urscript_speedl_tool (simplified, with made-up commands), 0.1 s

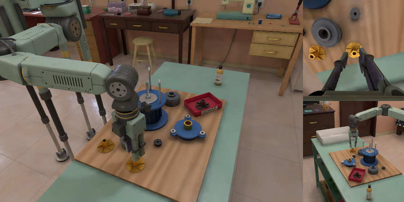R -86 493 430, 0 100 0, 75 0 -66, 31. Base. Camera 572, -4 58 81, 100 6 0

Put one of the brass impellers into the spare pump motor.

speedl(in_tool([-0.018, 0.004, 0.066, -0.01, 0.00, -1.53]), a=5)
rq_move(189)
set_base([0.000, 0.000, 0.00])
